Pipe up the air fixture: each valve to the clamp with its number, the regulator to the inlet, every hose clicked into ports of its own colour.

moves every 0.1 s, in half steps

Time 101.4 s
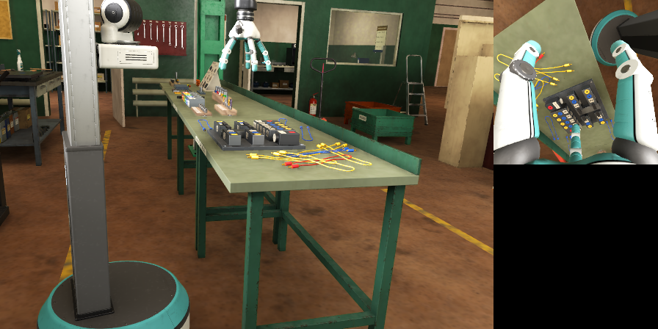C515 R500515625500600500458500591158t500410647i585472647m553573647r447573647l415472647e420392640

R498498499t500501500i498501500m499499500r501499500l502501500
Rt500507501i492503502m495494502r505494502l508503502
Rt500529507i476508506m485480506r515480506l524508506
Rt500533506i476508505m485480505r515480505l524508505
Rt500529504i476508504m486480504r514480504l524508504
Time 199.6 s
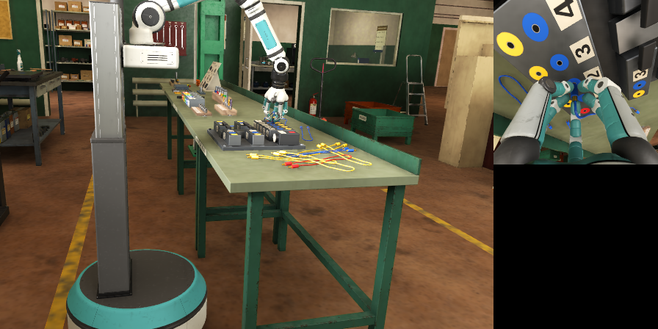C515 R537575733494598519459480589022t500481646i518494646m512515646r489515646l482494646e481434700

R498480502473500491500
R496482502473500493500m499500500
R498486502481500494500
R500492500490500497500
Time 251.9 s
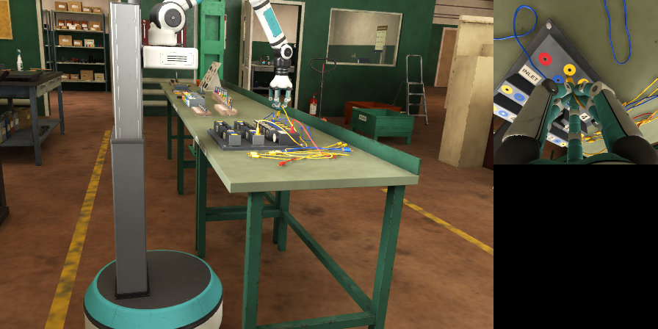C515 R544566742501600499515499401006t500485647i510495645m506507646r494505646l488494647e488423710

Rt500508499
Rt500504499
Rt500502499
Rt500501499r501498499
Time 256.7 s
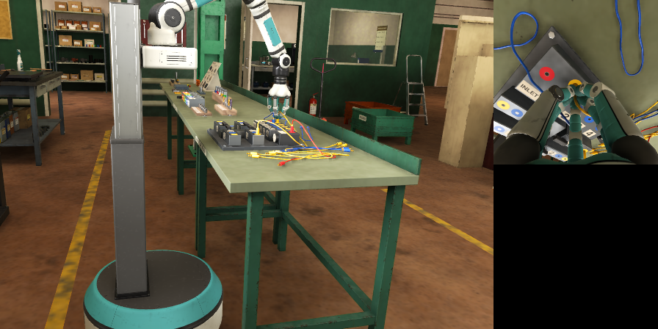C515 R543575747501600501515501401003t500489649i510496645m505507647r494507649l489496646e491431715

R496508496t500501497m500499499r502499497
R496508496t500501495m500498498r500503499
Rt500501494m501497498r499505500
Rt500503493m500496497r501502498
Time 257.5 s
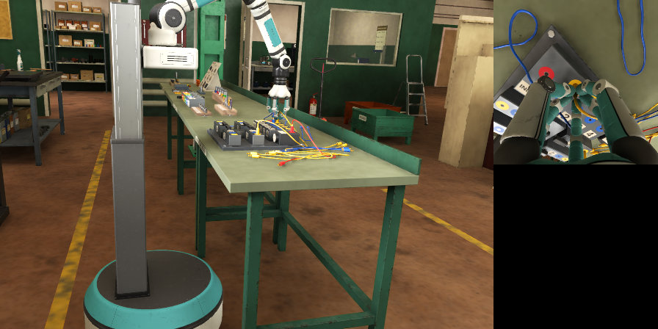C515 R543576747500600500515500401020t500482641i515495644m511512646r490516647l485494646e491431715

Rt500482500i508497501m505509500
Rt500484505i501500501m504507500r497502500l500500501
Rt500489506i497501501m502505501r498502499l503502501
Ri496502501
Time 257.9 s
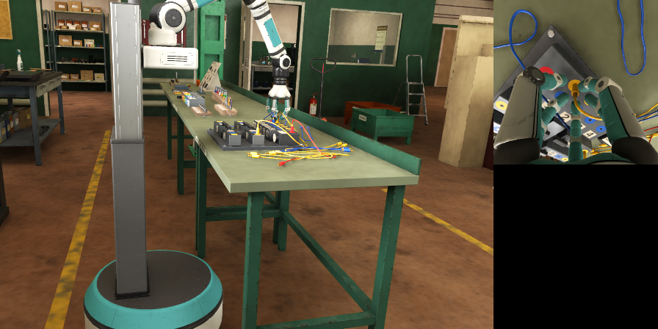C515 R543576747500600500515500401039t500464645i518494646m514519646r487518647l483494647e491431715

Rt500499502
hold
Rr499501500
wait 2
R498474498
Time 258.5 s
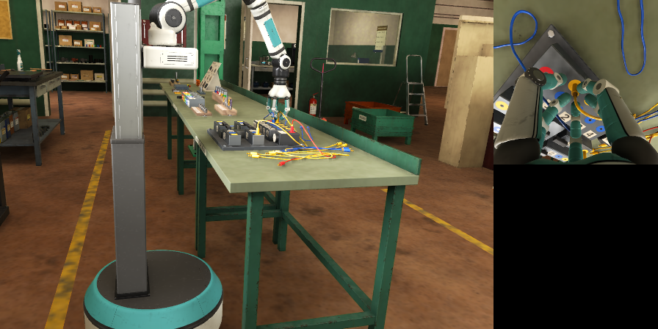C515 R543576747500600500515500401040t500464646i516495646m514520647r486519647l484495647e491431715

R498444498
R497414488500498500500
R496402467500494500500
R496420431500480500500
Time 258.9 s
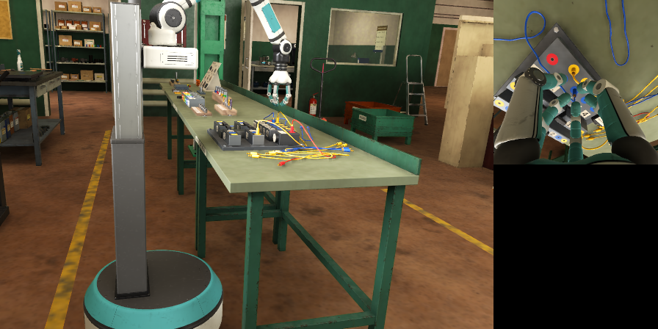C515 R542557742501600500519500402041t500464646i516495646m514520647r486519647l484495647e485420709

R495450399502466502500
R495478381502456502500
R496494375502450502500
R494500375502444502500
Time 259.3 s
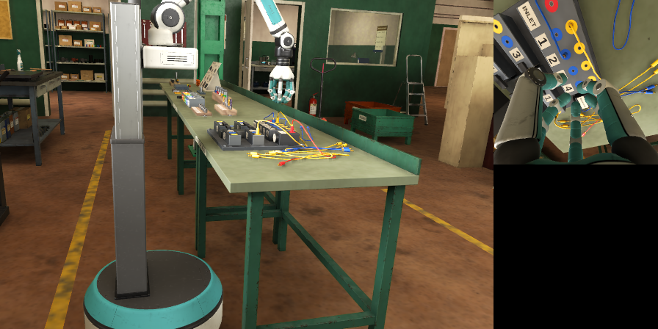C515 R542553716499600502551503414041t500464646i516495646m514520647r486520647l484495647e482411696

R494498375502440502500
R494498375502436502500
R494498375502436502500
R494500375502438502500
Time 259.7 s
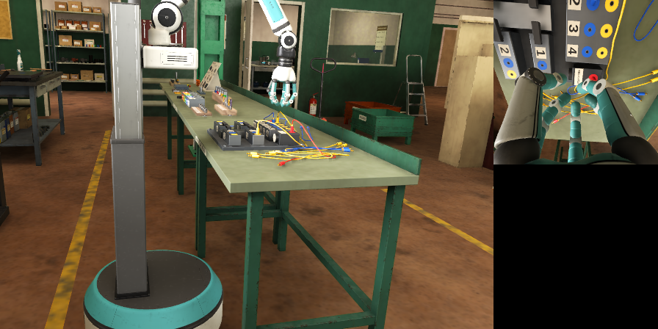C515 R541553689496600503584505447041t500464646i516495646m514520647r486520647l484495647e483409682

R494500375500438502500
R496500375500442502500
R496508379500448504500
R497534389498456504500
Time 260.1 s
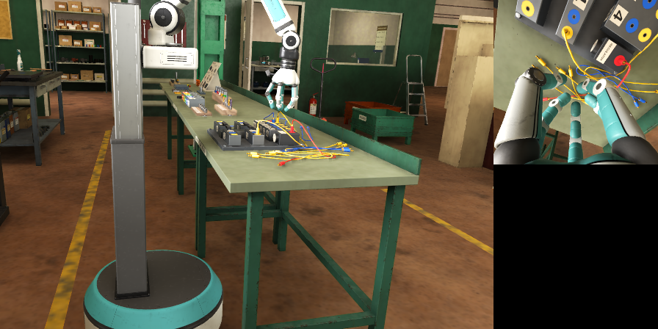C515 R540555662493600502599507485041t500464646i516495646m514520647r486520647l484495647e484409669

R497562407498464502500
R497586441498478500500
R497596473
R499580494
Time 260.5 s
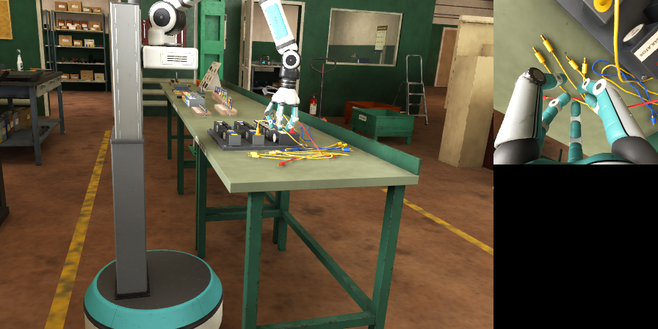C515 R539574651492600501600508498041t500464646i516495646m514520647r486520647l484495647e494421661

R498552500
R498522500
R498504500
hold
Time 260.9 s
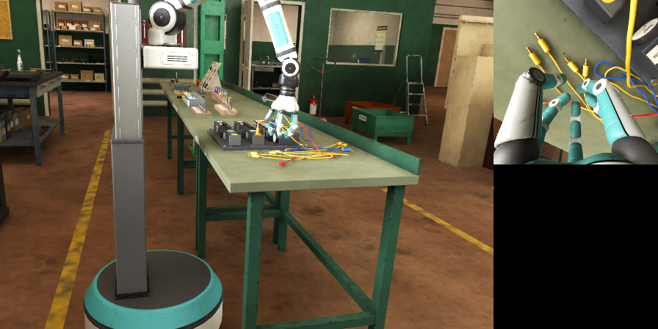C515 R539578651492600500600508498041t500464646i516495646m514520647r486520647l484495647e497426660

hold
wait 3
R498500502
hold
hold
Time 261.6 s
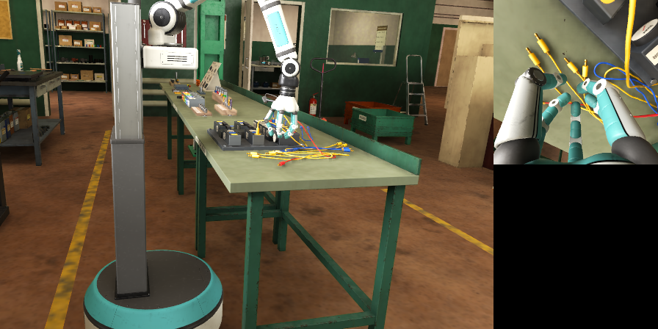C515 R540578652492600500600508498041t500464646i516495646m514520647r486520647l484495647e497426661

hold
Rm507510499
Rm513517504
Rm514519505
Rm514519503
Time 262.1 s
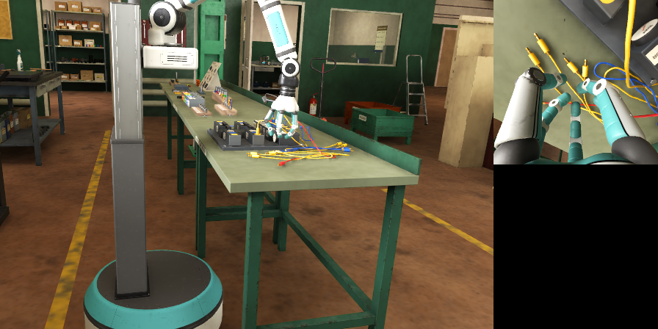C515 R540578652492600500600508498052t500464646i516495646m524533650r486520647l484495647e497426661

Rm514520501
Rm515520499
Rm515520497
Rm515520495
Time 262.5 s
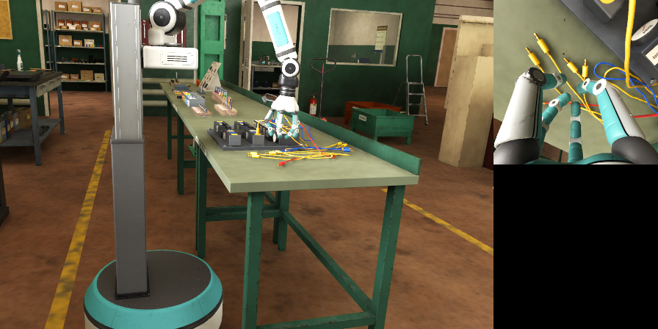C515 R540578652492600500600508498071t500463646i516495646m541556650r486520647l484495647e497426661

Rm514520493
Rm512517493
Rm509513494
Rm507509495
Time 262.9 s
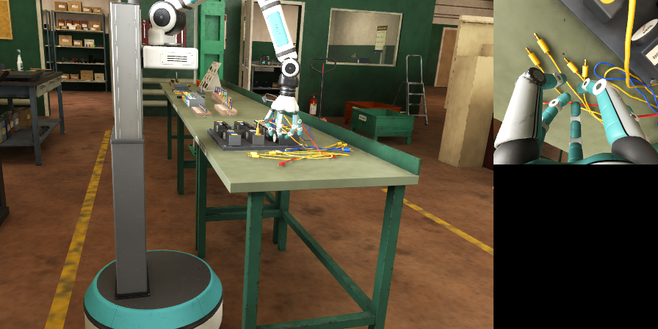C515 R540578652492600500600508498088t500463646i516495646m556577643r486520647l484495647e497426661

R496502502m502503498
R491520505500496500500m502502499
R485540508500492500500m501501500
R483556510500490500500m501501500
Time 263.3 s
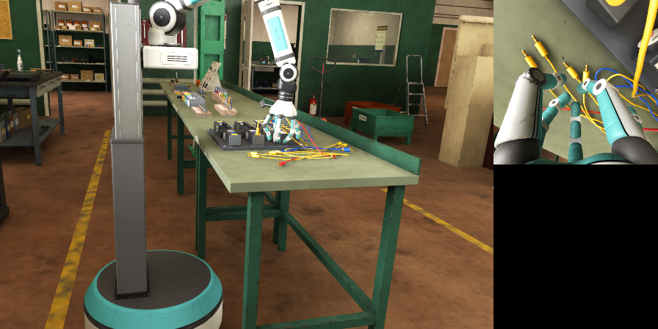C515 R537585653492600500600508502092t500463646i516495646m560582641r486520647l484495647e499429661

R481564510500490500500m501502499
R485550506
R492532503
R496522500
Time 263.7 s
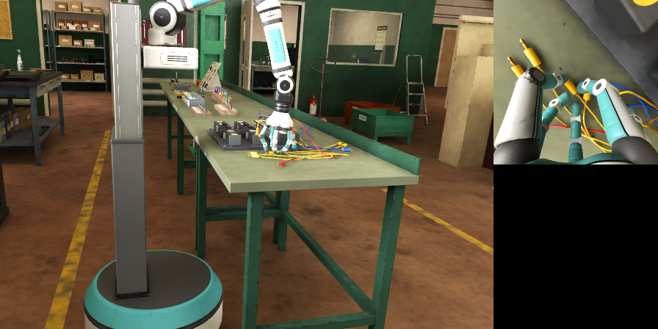C515 R535595654492600499600508505093t500463646i516495646m560583640r486520647l484495647e504437661

R498516500
R498508500
hold
Rt500500501r500501500
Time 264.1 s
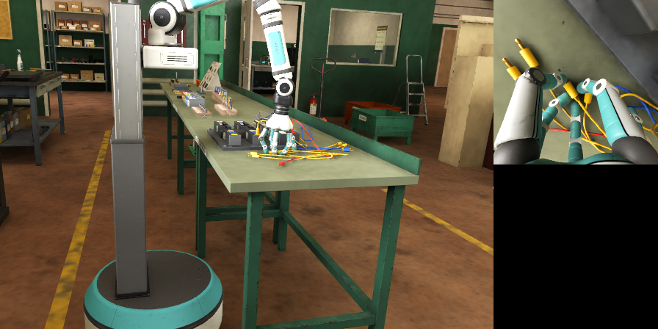C515 R535596654492600499600508505093t500464646i516495646m560583640r486519646l484495647e504439661

Rt500499501r499502500
hold
Rr499503501
hold
